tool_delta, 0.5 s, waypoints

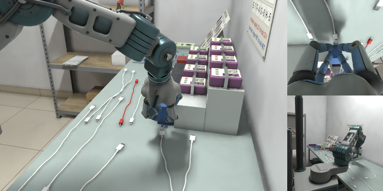R 57 392 684, 11 91 41, -50 -31 81, 28, tips 0 -23 158, 23 0 158, 0 24 158, -24 0 158. Base. Camera 1276, 0 44 90, 100 1 0

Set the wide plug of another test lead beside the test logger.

R500500500499499501501t500500500i500500500m500501500r500500500 B530500500
